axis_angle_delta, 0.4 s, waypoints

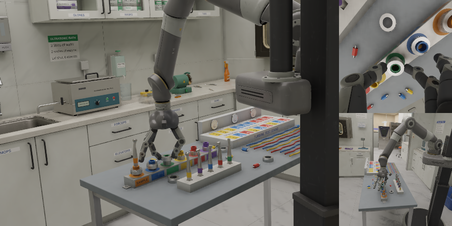R 531 274 896, -1 0 -100, 34 94 -1, 36, tips 0 -31 176, 30 95 177, 0 28 178, -30 94 176. Base. Camera -856 693 1338, 94 -30 -19, -31 -95 -6

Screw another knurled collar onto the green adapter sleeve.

position: 0.0 0.0 -0.8; rotation: 0.03 -0.03 -1.00 15.8; gripper: 2.0; thumb: 0.0 0.9 -0.3; index: 0.0 0.0 0.0; middle: 0.0 -1.4 -0.5; ring: 0.0 0.1 0.0
base: 0.0 0.0 0.0
